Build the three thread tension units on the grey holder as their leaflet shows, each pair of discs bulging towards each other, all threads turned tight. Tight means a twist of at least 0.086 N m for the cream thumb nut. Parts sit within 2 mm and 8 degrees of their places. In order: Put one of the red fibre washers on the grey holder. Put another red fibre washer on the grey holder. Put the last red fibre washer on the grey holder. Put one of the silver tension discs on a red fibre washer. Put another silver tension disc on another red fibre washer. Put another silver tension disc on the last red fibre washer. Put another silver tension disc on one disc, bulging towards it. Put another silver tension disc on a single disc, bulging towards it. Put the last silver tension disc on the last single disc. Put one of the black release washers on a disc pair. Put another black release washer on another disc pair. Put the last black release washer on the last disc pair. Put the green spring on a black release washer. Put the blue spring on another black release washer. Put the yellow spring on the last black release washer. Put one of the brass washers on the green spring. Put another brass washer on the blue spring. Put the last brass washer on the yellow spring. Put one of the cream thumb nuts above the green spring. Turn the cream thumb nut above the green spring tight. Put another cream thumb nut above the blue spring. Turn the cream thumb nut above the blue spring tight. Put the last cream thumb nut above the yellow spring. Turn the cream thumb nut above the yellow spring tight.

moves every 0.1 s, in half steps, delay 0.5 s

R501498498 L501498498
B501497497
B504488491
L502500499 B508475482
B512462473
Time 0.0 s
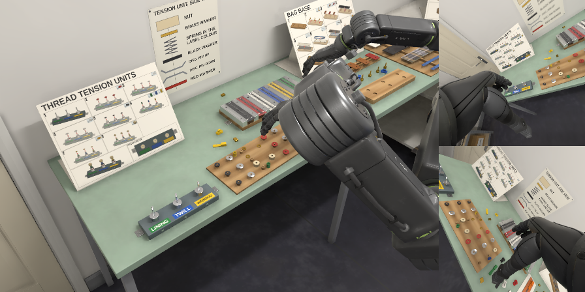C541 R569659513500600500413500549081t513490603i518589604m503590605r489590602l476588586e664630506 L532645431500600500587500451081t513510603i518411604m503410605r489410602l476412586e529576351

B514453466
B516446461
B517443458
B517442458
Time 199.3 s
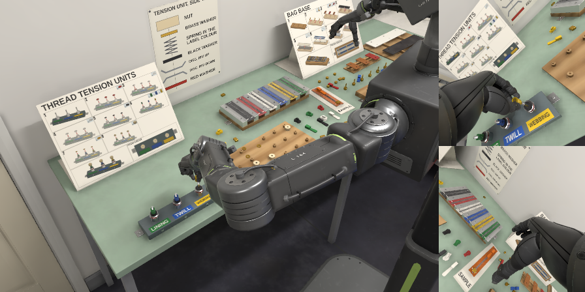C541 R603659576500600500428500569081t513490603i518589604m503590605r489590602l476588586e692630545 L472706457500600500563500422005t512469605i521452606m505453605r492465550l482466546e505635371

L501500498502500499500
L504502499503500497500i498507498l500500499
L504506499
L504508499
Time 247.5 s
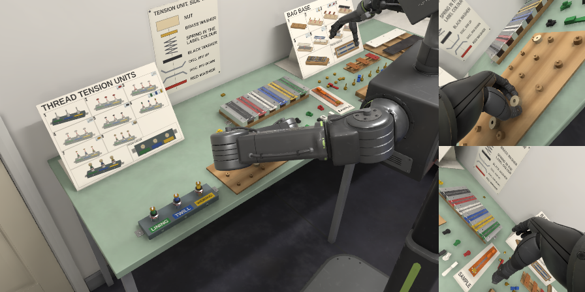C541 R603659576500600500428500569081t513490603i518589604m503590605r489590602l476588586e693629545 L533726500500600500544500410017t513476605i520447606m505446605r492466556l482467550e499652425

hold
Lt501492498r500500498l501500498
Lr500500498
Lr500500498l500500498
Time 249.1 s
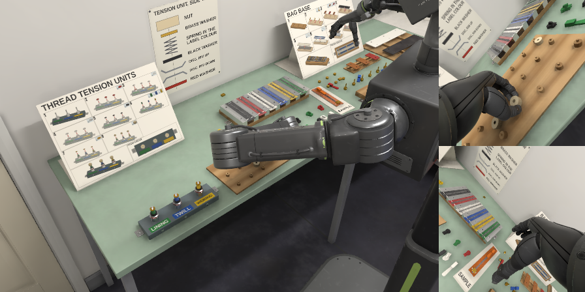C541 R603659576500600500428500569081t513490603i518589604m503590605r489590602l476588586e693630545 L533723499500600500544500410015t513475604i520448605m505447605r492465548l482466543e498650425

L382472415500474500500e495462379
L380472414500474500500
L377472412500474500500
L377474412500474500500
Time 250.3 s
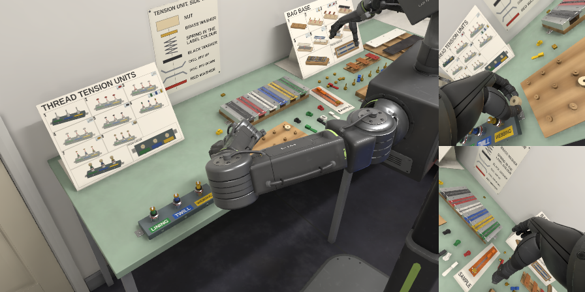C541 R603659576500600500428500569081t513490603i518589604m503590605r489590602l476588586e692630545 L488707468501600500573500432015t513475604i520448605m506447605r492464547l482465543e500636381

L375496413498478501500
L378498414501482502500
L387498418
L400500427
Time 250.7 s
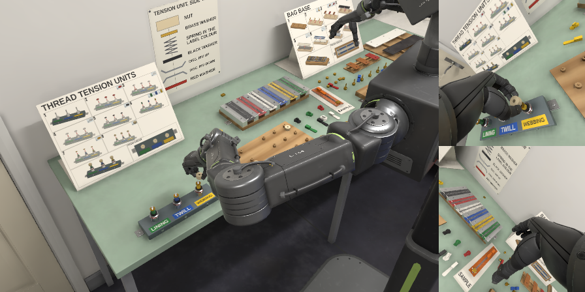C541 R603659576500600500428500569081t513490603i518589604m503590605r489590602l476588586e692630545 L469705454500600500582500442015t513475604i520448605m506447605r492464547l482465543e504634371

L426506446
L450514464
hold
hold
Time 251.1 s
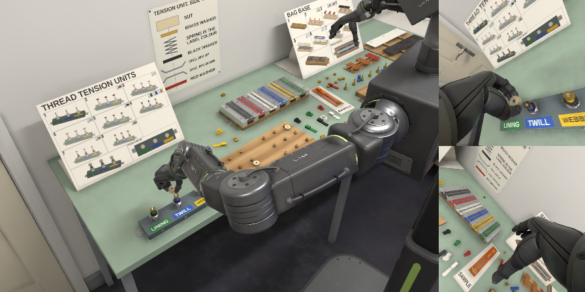C541 R603659576500600500428500569081t513490603i518589604m503590605r489590602l476588586e692630545 L450705441501600500587499451015t513475604i520448605m506447605r492464547l482465543e506634368

hold
L501500498
hold
hold
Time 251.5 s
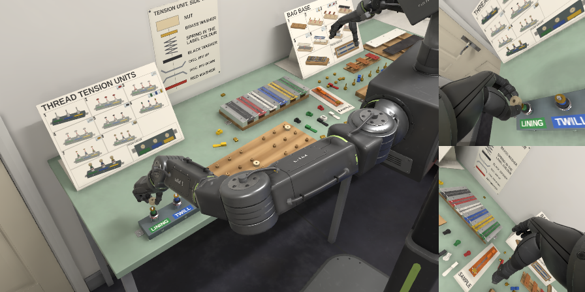C541 R603659576500600500428500569081t513490603i518589604m503590605r489590602l476588586e692630545 L440707434500600500588500452015t513475604i520448605m506447605r492464547l482465543e506635369

hold
hold
L502498501
hold
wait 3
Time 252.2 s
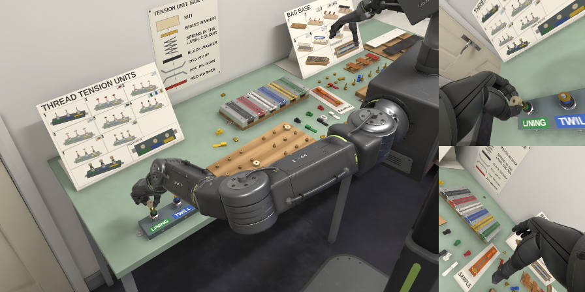C541 R603659576500600500428500569081t513490603i518589604m503590605r489590602l476588586e692630545 L440707434500600500588500452015t513475604i520448605m506447605r492464547l482465543e506635369

L504500499
L503502497
L503508497
L503510497
L504512499
L502510499
L502508499
L502506499
hold
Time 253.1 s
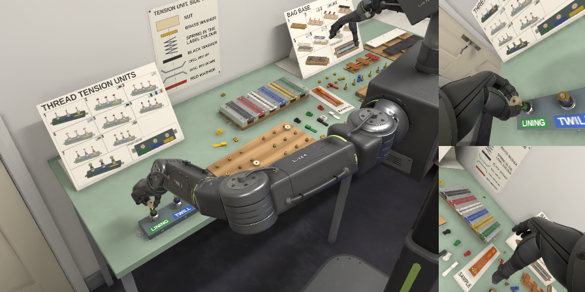C541 R603659576500600500428500569081t513490603i518589604m503590605r489590602l476588586e692630545 L440708434500600500588500452015t513475604i520448605m506447605r492464547l482465543e506635369

hold
L502500499
hold
hold
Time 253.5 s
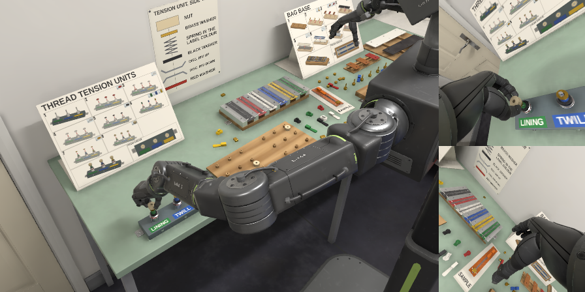C541 R603659576500600500428500569081t513490603i518589604m503590605r489590602l476588586e692630545 L440710433500600500588500452015t513475604i520448605m506448604r492464547l482465543e505636370

L502500499500524500500
L502502499500546500500e495494504
L502502499500566500500
L501500498500574500500
L501500498500576500500
L500500500501574502500t501494499i500503500m500503500
L500500500502556501500t500498500i500501500m500501500
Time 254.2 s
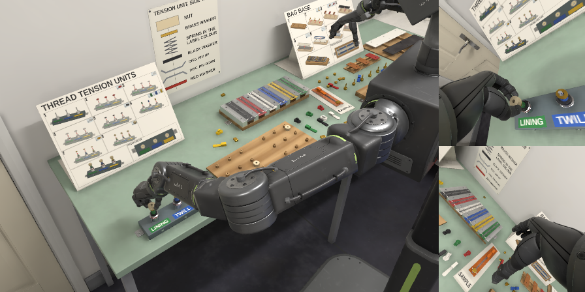C541 R603659576500600500428500569081t513490603i518589604m503590605r489590602l476588586e692630545 L440710434500600500585500448015t513475604i520448605m505447604r492464547l482465543e505635370

Lt499500500i500499500m500499500
Lt499501500m500498500
Lt499501500i500498500m500497500
Lt500502500i500497500m500497500
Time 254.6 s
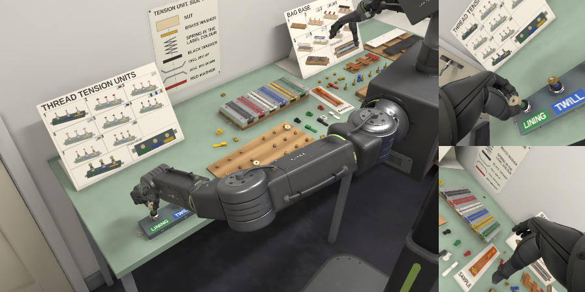C541 R603659576500600500428500569081t513490603i518589604m503590605r489590602l476588586e692630545 L440710433501600499560499420014t513474604i520448605m505447604r492464547l482465543e504636371

Lt500503500i500497500m500497500
hold
Li500498500r500500501l500500501
Li500498500m500499500r500502503l500502504
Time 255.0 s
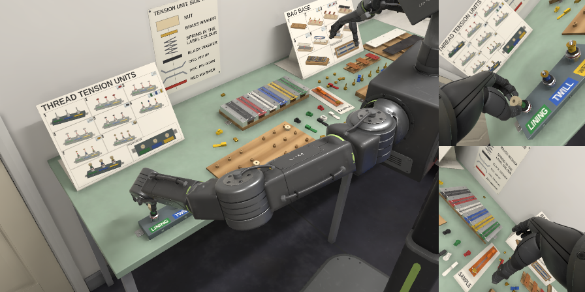C541 R603659576500600500428500569081t513490603i518589604m503590605r489590602l476588586e692630545 L440710433500600500543500410018t513476604i520447605m505446605r492464547l482465543e504637372

L501498502t500502500i500497500m500498500r500501505l500501503
L482498509500498500500i500497500m500497500r500501503l501502504
L462496521500494500500t500502500r500500502l501501503
L455496532500492500500r500500502
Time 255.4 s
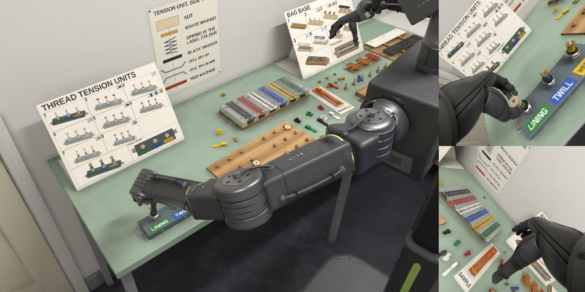C541 R603659576500600500428500569081t513490603i518589604m503590605r489590602l476588586e692630545 L440710434500600500543500410024t512479604i520443605m506443605r492464547l482465543e504637373

L462496540500490500500
L484498544501490502500r500500502l500500502
L506498544501490502500
L528498532501490502500t501499500r500500502l500500501
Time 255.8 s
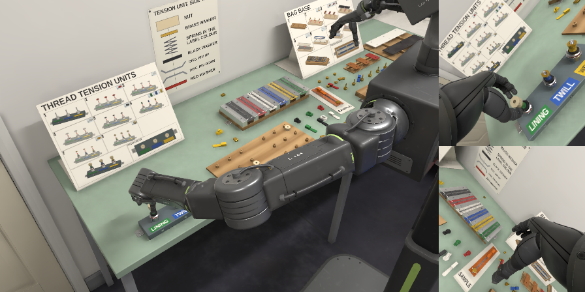C541 R603659576500600500428500569081t513490603i518589604m503590605r489590602l476588586e692630545 L438710434500600500544500410029t512482604i520440605m506440605r492466552l482467548e503637375

L540498516500490500500e506478484
L541498492500490500500
L534498474500490500500
L517500458500490500500
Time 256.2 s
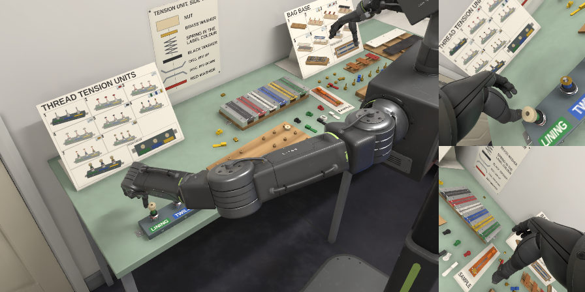C541 R602659576500600500428500569081t513490603i518589604m503590605r489590602l476588586e692630545 L434710441500600500548500412030t512482604i520440605m506440605r492466554l482467550e500638381

L497500453500490500500t499502500
L476500461500492500500
L459500474500492500500t495504500
L453500495500492500500t491504500
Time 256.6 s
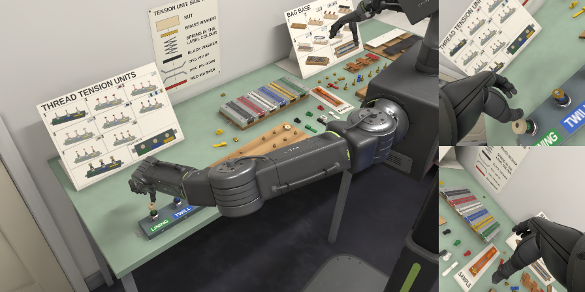C541 R603659576500600500428500569081t513490603i518589604m503590605r489590602l476588586e693629545 L439710442500600500553500415028t513480604i520440605m506440605r492466555l482467550e501635377

L454500513500490500500t485501500
L470500534500490500500t486492500
L494502543500490500500t492488499
L521500538501490502500t499492499
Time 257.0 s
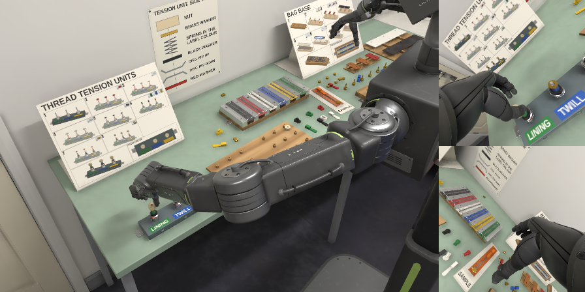C541 R603659576500600500428500569081t513490603i518589604m503590605r489590602l476588586e693629545 L438710437500600500557500418031t524483604i520440605m506440605r492466555l482467550e502635375

L539496520501490502500t503497500
L545496498501490502500t504500500
L539496476500490500500t504501500
L523500462500492500500
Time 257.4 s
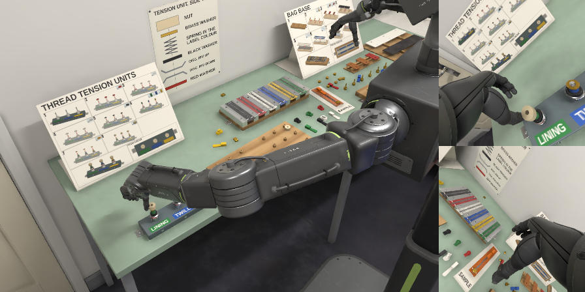C541 R602659576500600500428500569081t513490603i518589604m503590605r489590602l476588586e692630545 L432711440501600500562499421032t509484605i520440605m506440605r492466555l482467550e500636380

L501500454500492500500t500503501
L480500458500492500500
L464500469500490500500t496505501
L455502488500490500500t491504500
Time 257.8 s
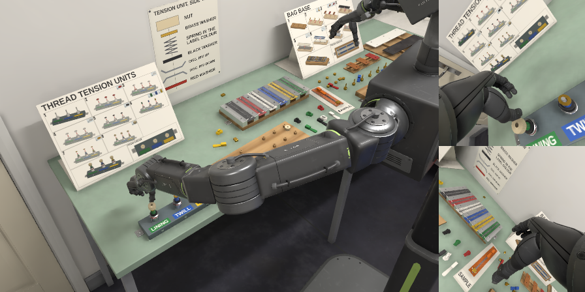C541 R603659576500600500428500569081t513490603i518589604m503590605r489590602l476588586e693629545 L438710441499600500566500425028t512480604i520440605m506440605r492466555l482467550e501634377

L454502507500490500500t487500500
L466502528500490500500t487492499
L487500541500490500500t493488499
L513498540500490500500t497490499
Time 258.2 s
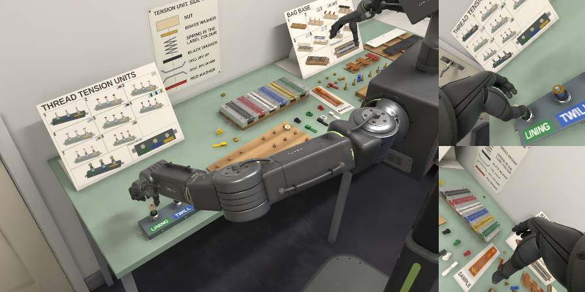C541 R603659576500600500428500569081t513490603i518589604m503590605r489590602l476588586e693629545 L438710436500600500569500428033t524484605i520440605m506440605r492466555l482467550e503634374

L534496526501490502500t502496500
L543496504501492502500t504499500e512500476
L541498484501492502500t504501500
L527500465500490500500t503501500
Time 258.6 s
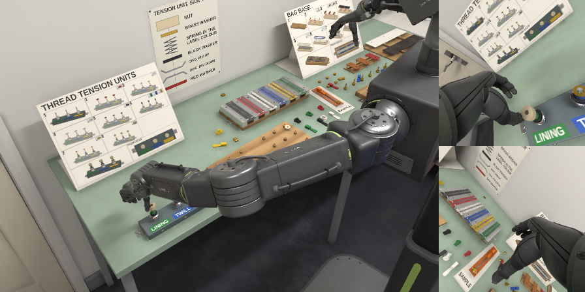C541 R602659576500600500428500569081t513490603i518589604m503590605r489590602l476588586e692630545 L432711438500600500573500432033t509485604i520440605m506440605r492466555l482467550e500634380

L510502455500490500500t501504501
L489502455499490498500t499506501
L470502461500490500500t496506501
L457502479500490500500t492506501
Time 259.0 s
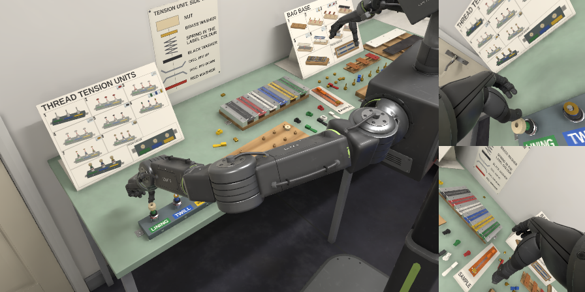C541 R603659576500600500428500569081t513490603i518589604m503590605r489590602l476588586e693629545 L437710441499600500576500435027t512478604i520440605m506440605r492466555l482467550e501634377

L451502497500490500500t488503500
L460502520500490500500t486494499
L477502538502492499500t490487499
L506500542500490500500t496487499
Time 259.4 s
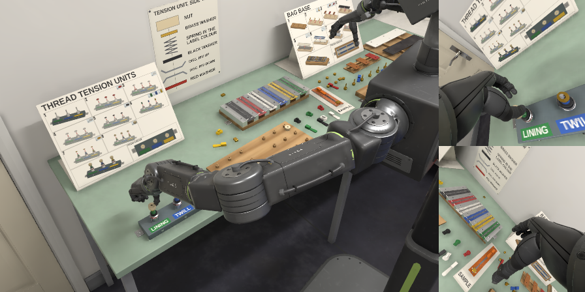C541 R603659577500600500428500569081t513490603i518589604m503590605r489590602l476588586e693630545 L437710436500600500580500440031t523483604i520440605m506440605r492466555l482467550e503634374

L530496533501490502500t500493499
L543494511501490502500t504498500
L545496489501490502500
L531500470500490500500t504502501
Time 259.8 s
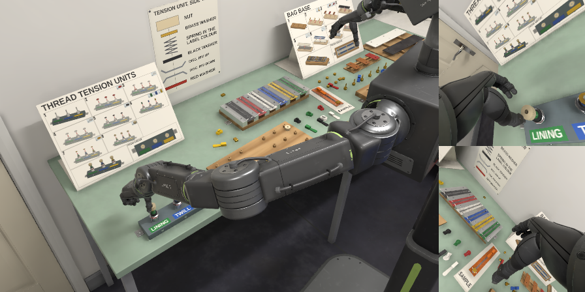C541 R602659576500600500428500569081t513490603i518589604m503590605r489590602l476588586e692630545 L431711437500600500583500444035t509487604i520440605m506440605r492466555l482467550e501635379

L519502457500492500500
L517502458500494500500t499506501
L521500465
L518500476t493505500
